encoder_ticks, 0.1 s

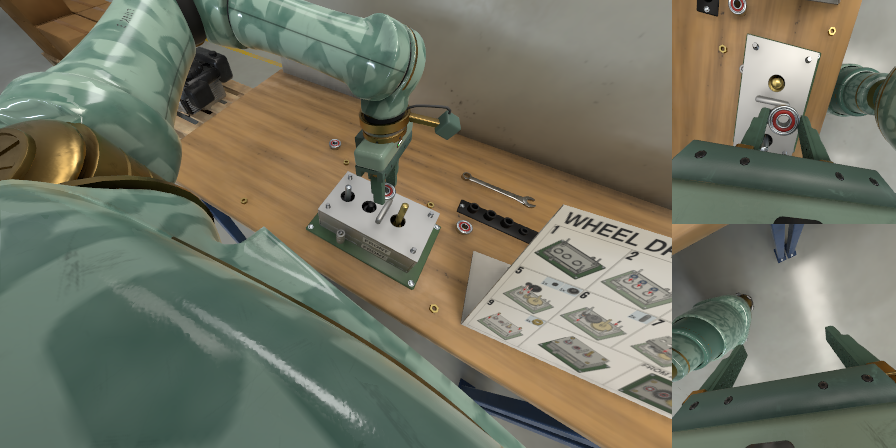R joints 170 37 108 132 30 10 -111, 120 -527 129, 0 -1 -100, 1 -100 1, 110. L joints 105 50 -100 128 119 -86 20, 375 145 200, 4 -21 -98, -99 -14 -1, 41. Torso joints 369. Base. Head 40 60. Camera 106 43 538, 38 32 -87, 64 -77 0
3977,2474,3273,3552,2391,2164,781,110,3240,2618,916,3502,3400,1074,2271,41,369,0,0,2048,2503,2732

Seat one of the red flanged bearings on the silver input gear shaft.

3977,2474,3273,3551,2391,2164,782,110,3214,2746,911,3503,3401,1054,2157,31,369,0,0,2048,2503,2732
